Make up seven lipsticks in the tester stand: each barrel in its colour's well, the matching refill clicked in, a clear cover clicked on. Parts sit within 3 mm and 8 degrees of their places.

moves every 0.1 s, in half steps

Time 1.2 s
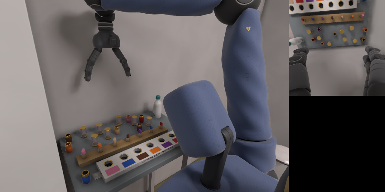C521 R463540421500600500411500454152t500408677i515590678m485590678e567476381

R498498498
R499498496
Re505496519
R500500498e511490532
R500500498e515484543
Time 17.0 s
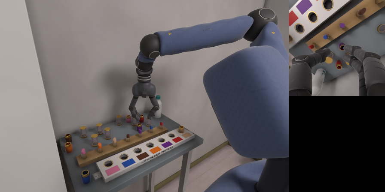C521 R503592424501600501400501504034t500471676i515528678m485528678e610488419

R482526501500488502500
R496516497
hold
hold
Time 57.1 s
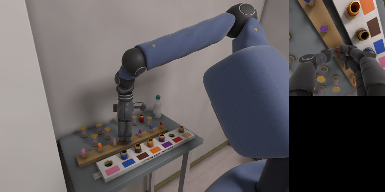C521 R483604397499600500504500400008t500485677i515517678m485513678e589485415

Rt500500499i500501500m500495500
Rm500495500
Rt500502500i500499500m500500499
Rt500512496i500491497m500494497
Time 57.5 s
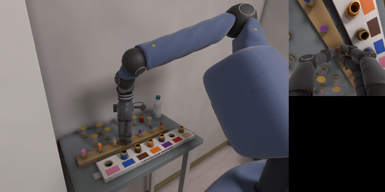C521 R483604397499600500504500400007t500485676i515519678m485509678e589485415

R500490498t500522490i500483493m500487493
R500482498t500527485i500477490m500481491
R498474498i500476489
R499470496t500522488i500474489
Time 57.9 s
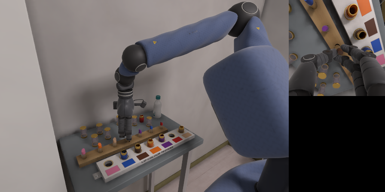C521 R484600397499600500504500400000t500491674i515519678m485501674e590484413

R506466489498500498500
R516466478497500495500
R527470462497500493500e519486483
R535474449495500493500e523486484
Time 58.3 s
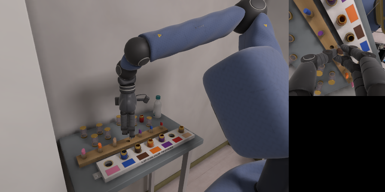C521 R488594391502600498504498400000t500491675i515519678m485500674e594481410

R535480449493500493500e521492494
R532488457493500493500e516498501
R521494471495500495500
R511498482497500495500
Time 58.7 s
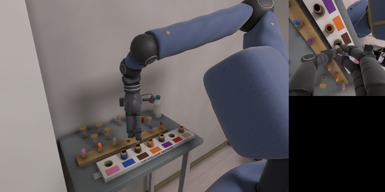C521 R494591383506600494504494400000t500491675i515519678m485500674e598479409

R506500489
R501500494498500498500
hold
hold
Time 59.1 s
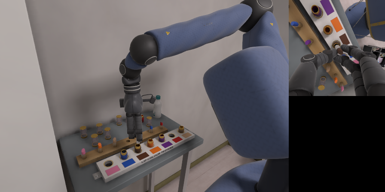C521 R495592383507599493504493400000t500491675i515519678m485500674e597480409

R498500500496500501500
R499502504487500504500
R499506504485500503500t500521489i500473488
R500508502
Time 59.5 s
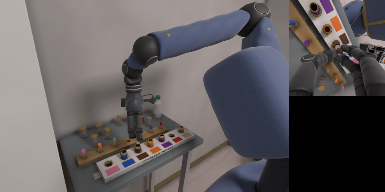C521 R495593384505599485504485401000t500491675i515519678m485500674e600484414

R499510496
R499510494
R500508498
R500508500
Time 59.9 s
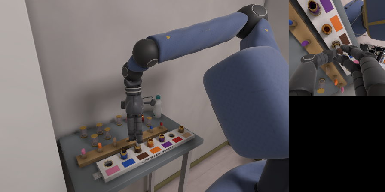C521 R495595383505599485504485401000t500491675i515519678m485500674e600485416

R498510498
R498510498
R498508498
R498508498
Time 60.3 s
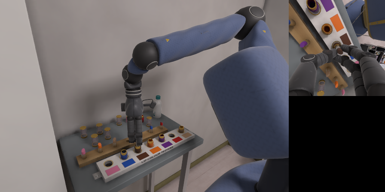C521 R495598383505599485504485401000t500491675i515519678m485500674e599486417

R499510496
R500510498e501504504
R500508498e503502505
R500508498e501504506
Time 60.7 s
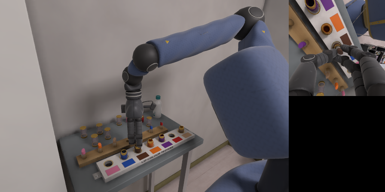C521 R495599383505599485504485401000t500491675i515519678m485500674e598487418

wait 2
R500502498
R500500498t500515492i500479491m500492496
R500500498t500505498i500492498m500497499
Rt500499500i500501500m500501500
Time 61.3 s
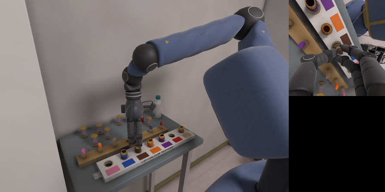C521 R495599383505599485504485401000t500490675i515519678m485501674e598487418

Rt500498500i500502500m500502500
Rt500497500i500503500m500503500
Rt500496500i500504500m500504500
Rt500490501i500506500m500514502
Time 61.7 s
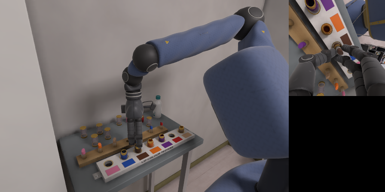C521 R495599383505599485504485401003t500487675i515522678m485503674e598487418

R498498498m500515503
Rt500493501i500500499m500514503
Rt500497501i500496500
Ri500495500m500504502
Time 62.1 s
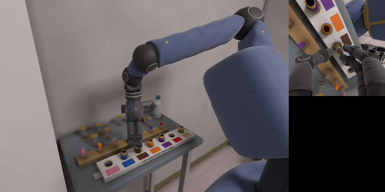C521 R495599383505599485504485401021t500478676i515524678m485519677e598487418

Rm500502501
Rm500502501
Rm500501500
hold
R500496498t500497500i500502500m500503500
R500484498
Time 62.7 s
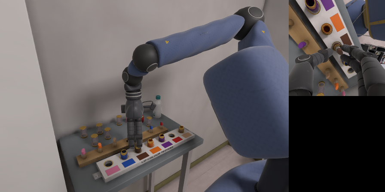C521 R495599383505599485504485401021t500478677i515522678m485521678e598487418

R498470498
R498454498
R494446497e512478476
R471454493502500500500e487476471
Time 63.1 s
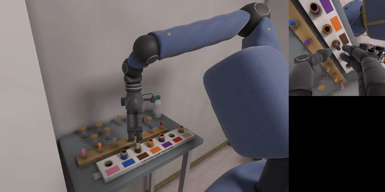C521 R495590383505599485504485401026t500475677i515523678m485524678e601483413

R443472490506500501500e454482476
R421492488508500503500e431490478
R411506486510500504500e418494480
R409514486510502504500e414498479
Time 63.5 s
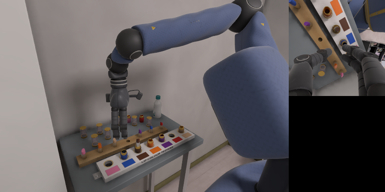C521 R481587382504599489504489401026t500475677i515523678m485524678e586480408

R411516486510502504500
R421518488511500506500
R435516489511500506500
R455512492507500505500
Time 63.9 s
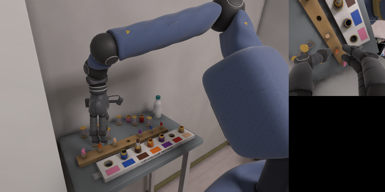C521 R461592380501600498503498400026t500475677i515523678m485524678e569480402

R470508495505500505500
R487504496504500503500
hold
R498498498
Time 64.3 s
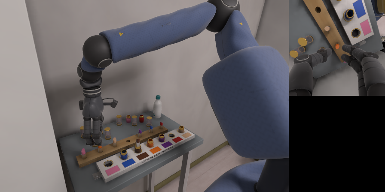C521 R457593380500600500504500400026t500475677i515523678m485524678e565480401

hold
hold
hold
R500514498
R498530498e490512510
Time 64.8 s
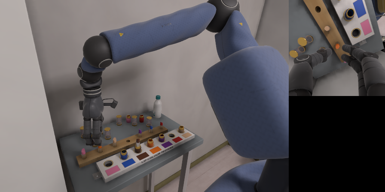C521 R457594380499600500504500400026t500475677i515523678m485524678e565481402

R498538498
R498538498t500504500i500495500m500496500
R500532498t500505500m500495500
R500522498t500505500i500494500m500495500
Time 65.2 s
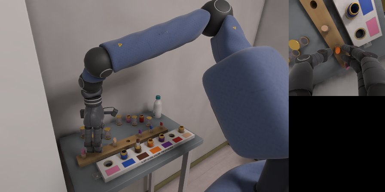C521 R457602380500600500504500400023t500476677i515522678m485522678e562484405

Rt500505500i500494500m500495500
Rt500505500i500494500m500495500
Rt500505500i500494500m500495500
R500500498t500505500i500499500m500495500
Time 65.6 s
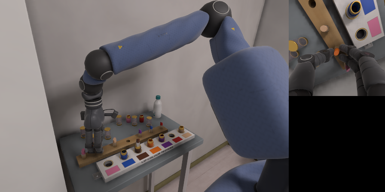C521 R457604380500600500504500400010t500483677i515515679m485516678e562485406

Rt500499500m500495500
Rm500495500
Rm500495500
Rt500502500i500498499m500499500
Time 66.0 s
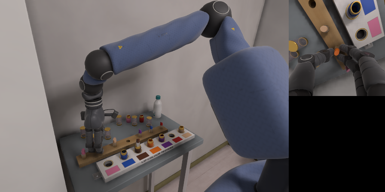C521 R457604380500600500503500400009t500482677i515516679m485511678e562485406

Rt500509497i500492497m500496498
Rt500512496i500490497m500494497
Ri500490496
Ri500489496
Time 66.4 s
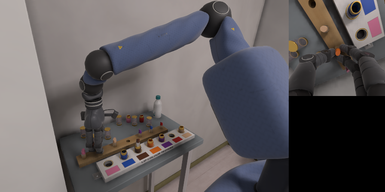C521 R457604380500600500503500400002t500486676i515516679m485505676e562485406

Ri500487496m500497499
Rt500509496i500487495
Ri500486495m500498499
R498496498t500510496m500498499
R498490498i500485494
R498484498t500511496m500498499
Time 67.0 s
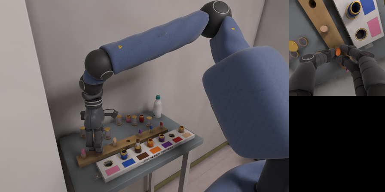C521 R457604380500600500503500400000t500487676i515516679m485502675e562485406

R498474498i500484494
R500466498t500511495m500498499
R504454499500498500500m500497499e518478481
R514444500498496498500t500512495i500483493
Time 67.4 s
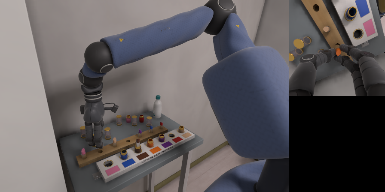C521 R458596380500600500504500400000t500487676i515516679m485501675e565481403

R539438507498496498500i500482493
R565442513499494496500t500513494i500481492m500496498
R584454519497492495500t500514494i500480492e582478496
R592470520497492495500t500516492i500478491m500494497e589484503
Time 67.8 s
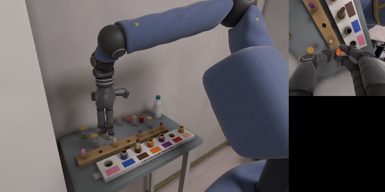C521 R471584383501600498509498400000t500487676i515516679m485501674e580476400

R596484521497492495500t500518491i500477490m500493496e588490509
R596492521497492493500
R598502521497492493500i500476490
R596512521497492495500m500494497
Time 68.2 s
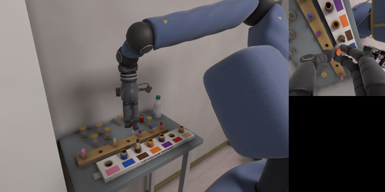C521 R493582388504600496515495401000t500488675i515516679m485499674e600475403

R582526518499492496500e566512516
R565536513499492494500e543512512
R537536507499494494500e516512515
R514528500499496496500e500510514
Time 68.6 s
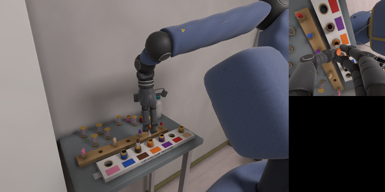C521 R508590391507600495520493402000t500488675i515516679m485499674e611478406

R502514498e496506510
R500504498e499502504
hold
hold
